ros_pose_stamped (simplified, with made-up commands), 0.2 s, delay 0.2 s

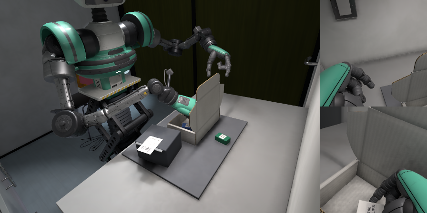R 460 39 912, -7 41 -91, 96 26 4, 14, tips 15 25 124, 15 64 125, 7 45 63, -10 43 56, -22 41 51. L 484 213 1044, 12 -53 -84, -99 -8 -9, 42, tips 15 -8 124, 15 -85 126, 6 -43 74, -10 -40 66, -21 -39 60. Base. Camera 794 -521 1321, -60 65 -47, 77 63 -11
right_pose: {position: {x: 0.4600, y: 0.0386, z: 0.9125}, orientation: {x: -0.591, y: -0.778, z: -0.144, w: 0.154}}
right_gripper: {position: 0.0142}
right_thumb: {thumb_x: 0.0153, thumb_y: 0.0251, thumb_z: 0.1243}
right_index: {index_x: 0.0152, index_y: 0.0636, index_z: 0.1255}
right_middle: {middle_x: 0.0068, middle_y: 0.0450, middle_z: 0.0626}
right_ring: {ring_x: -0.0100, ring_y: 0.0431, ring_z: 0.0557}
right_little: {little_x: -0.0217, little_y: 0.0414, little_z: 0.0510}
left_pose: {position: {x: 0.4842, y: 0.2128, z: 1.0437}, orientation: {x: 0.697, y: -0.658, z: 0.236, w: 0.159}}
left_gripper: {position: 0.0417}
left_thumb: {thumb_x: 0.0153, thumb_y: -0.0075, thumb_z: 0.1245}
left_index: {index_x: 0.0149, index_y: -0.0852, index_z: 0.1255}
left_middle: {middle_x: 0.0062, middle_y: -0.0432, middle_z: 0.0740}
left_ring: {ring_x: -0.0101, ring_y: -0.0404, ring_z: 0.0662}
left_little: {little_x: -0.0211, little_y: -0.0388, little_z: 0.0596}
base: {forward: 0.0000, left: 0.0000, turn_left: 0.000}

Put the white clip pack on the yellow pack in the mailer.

right_pose: {position: {x: 0.4600, y: 0.0385, z: 0.9127}, orientation: {x: -0.591, y: -0.778, z: -0.144, w: 0.154}}
right_gripper: {position: 0.0137}
right_thumb: {thumb_x: 0.0148, thumb_y: 0.0244, thumb_z: 0.1244}
right_index: {index_x: 0.0152, index_y: 0.0637, index_z: 0.1255}
right_ring: {ring_x: -0.0101, ring_y: 0.0434, ring_z: 0.0555}
right_little: {little_x: -0.0211, little_y: 0.0409, little_z: 0.0514}
left_pose: {position: {x: 0.4841, y: 0.2126, z: 1.0432}, orientation: {x: 0.697, y: -0.658, z: 0.236, w: 0.159}}
left_gripper: {position: 0.0415}
left_thumb: {thumb_x: 0.0152, thumb_y: -0.0074, thumb_z: 0.1245}
left_index: {index_x: 0.0150, index_y: -0.0852, index_z: 0.1255}
left_middle: {middle_x: 0.0062, middle_y: -0.0432, middle_z: 0.0741}
left_ring: {ring_x: -0.0102, ring_y: -0.0403, ring_z: 0.0659}
left_little: {little_x: -0.0214, little_y: -0.0389, little_z: 0.0591}
base: {forward: 0.0001, left: 0.0000, turn_left: 0.000}
